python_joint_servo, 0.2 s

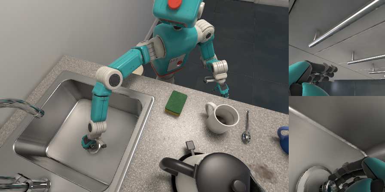R joints -48 116 -8 60 -84 32 -93, 278 -549 27, 0 -1 -100, 7 -100 1, 15, tips 10 18 82, 13 43 83, 2 43 83, -8 37 80, -18 38 72. L joints 13 23 -14 139 12 -102 27, 314 133 38, 0 0 -100, -100 0 0, 63, tips 10 8 81, 14 -69 82, 3 -70 83, -8 -70 80, -19 -69 68. Torso joints 244. Camera 531 -343 740, -48 16 -86, 41 91 -6
right.servo_j([-0.843, 2.022, -0.140, 1.055, -1.463, 0.551, -1.618])
right.gripper.move(0.015)
right.move_thumb(0.010, 0.018, 0.082)
right.move_index(0.013, 0.043, 0.083)
right.move_middle(0.002, 0.043, 0.083)
right.move_ring(-0.008, 0.037, 0.080)
right.move_little(-0.018, 0.038, 0.072)
left.servo_j([0.235, 0.406, -0.244, 2.425, 0.203, -1.772, 0.470])
left.gripper.move(0.063)
left.move_thumb(0.010, 0.008, 0.081)
left.move_index(0.014, -0.069, 0.082)
left.move_middle(0.003, -0.070, 0.083)
left.move_ring(-0.008, -0.070, 0.080)
left.move_little(-0.019, -0.069, 0.068)
torso.move(0.244)

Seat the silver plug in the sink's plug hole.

right.servo_j([-0.724, 2.014, -0.223, 1.103, -1.491, 0.565, -1.616])
right.gripper.move(0.000)
right.move_thumb(0.011, 0.028, 0.079)
right.move_index(0.014, 0.036, 0.081)
right.move_middle(0.003, 0.038, 0.081)
right.move_ring(-0.008, 0.036, 0.080)
right.move_little(-0.018, 0.036, 0.072)
